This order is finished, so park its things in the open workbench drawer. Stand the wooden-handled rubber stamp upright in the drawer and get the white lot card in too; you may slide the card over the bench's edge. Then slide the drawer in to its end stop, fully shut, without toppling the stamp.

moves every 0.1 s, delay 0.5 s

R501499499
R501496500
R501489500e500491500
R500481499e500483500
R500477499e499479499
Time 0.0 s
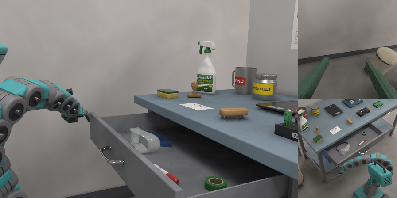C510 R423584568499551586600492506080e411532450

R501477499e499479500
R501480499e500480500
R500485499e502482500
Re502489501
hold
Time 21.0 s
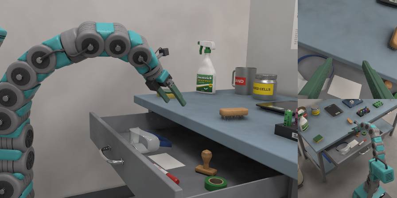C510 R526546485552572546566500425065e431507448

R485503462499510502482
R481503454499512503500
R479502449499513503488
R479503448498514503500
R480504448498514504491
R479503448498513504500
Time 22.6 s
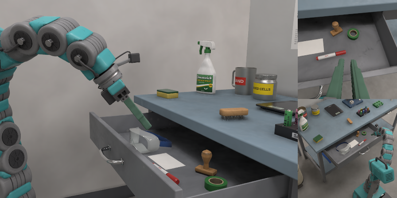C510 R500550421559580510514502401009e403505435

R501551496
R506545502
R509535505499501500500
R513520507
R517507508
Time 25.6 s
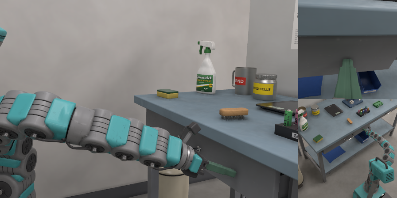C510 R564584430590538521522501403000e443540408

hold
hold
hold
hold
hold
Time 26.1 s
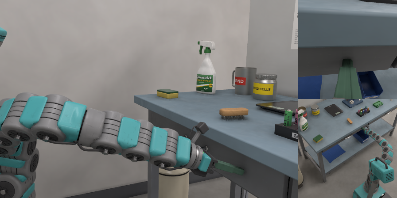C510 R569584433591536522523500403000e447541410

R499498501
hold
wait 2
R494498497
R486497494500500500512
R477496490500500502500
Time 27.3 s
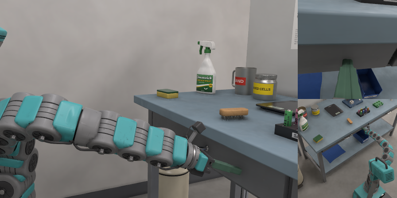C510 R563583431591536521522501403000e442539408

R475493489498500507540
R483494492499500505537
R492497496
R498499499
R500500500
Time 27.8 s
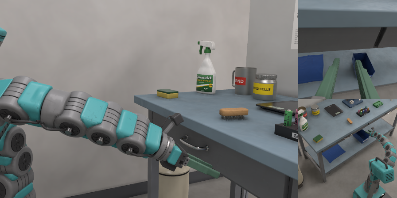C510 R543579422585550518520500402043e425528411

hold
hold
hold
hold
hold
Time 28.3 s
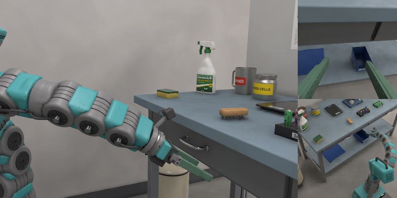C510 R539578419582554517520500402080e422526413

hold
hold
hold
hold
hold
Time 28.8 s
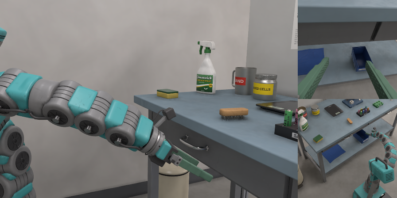C510 R539578419582554517520500402080e422526413

hold
hold
hold
hold
hold
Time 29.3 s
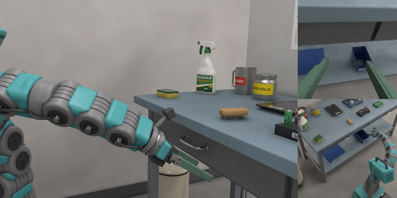C510 R539578419582554517520500402080e422526413

done
